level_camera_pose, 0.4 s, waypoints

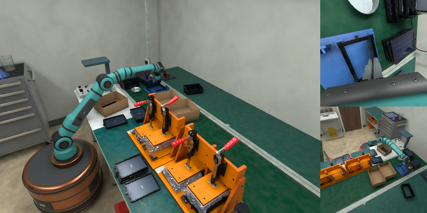R -75 866 1867, -26 87 43, -45 -50 74, 3. Base. Camera 967, -1 54 84, 100 1 0
R481716717474587543455450574003 B500500500

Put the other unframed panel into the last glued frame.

R481717717474587543455450574045
